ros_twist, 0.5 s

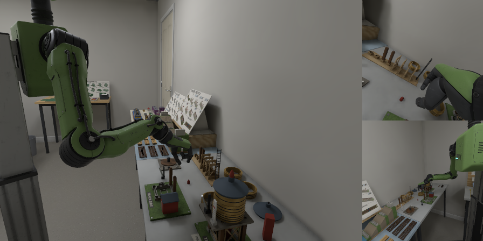R 422 -374 132, 16 -6 -98, 82 -54 17, 12, tips 15 28 124, 15 66 125, 6 43 74, -10 40 66. Base. Camera -147 -915 524, 69 68 -26, 71 -70 3

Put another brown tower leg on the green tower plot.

twist: {linear: {x: 0.211, y: 0.086, z: -0.003}, angular: {x: 0.14, y: 0.01, z: 0.04}}
gripper: {position: 0.012}
thumb: {thumb_x: 0.000, thumb_y: 0.000, thumb_z: 0.000}
index: {index_x: 0.000, index_y: 0.000, index_z: 0.000}
middle: {middle_x: 0.000, middle_y: 0.000, middle_z: 0.000}
ring: {ring_x: 0.000, ring_y: 0.000, ring_z: 0.000}
cmd_vel: {linear: {x: 0.000, y: 0.000}, angular: {z: 0.000}}
